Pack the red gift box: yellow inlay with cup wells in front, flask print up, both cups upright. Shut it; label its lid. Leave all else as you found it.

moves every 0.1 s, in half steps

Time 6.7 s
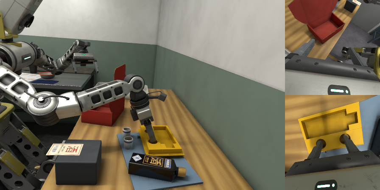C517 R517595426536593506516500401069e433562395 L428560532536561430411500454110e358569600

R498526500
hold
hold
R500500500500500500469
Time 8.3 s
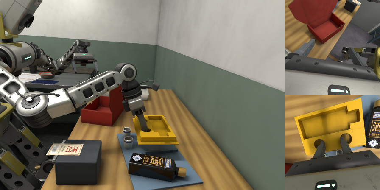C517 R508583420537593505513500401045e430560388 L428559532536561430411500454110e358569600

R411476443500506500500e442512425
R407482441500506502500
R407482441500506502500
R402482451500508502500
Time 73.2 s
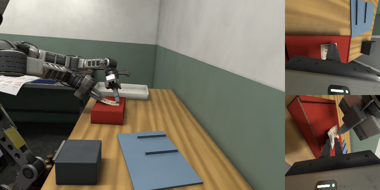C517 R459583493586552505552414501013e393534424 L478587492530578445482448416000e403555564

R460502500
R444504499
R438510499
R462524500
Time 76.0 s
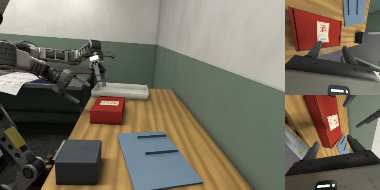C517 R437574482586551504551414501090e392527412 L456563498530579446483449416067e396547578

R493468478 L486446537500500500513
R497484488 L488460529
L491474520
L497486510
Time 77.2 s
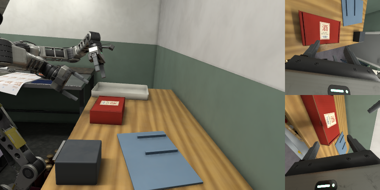C517 R437571480586551504551414501090e391524408 L453555504530579446483449416080e393543581

done
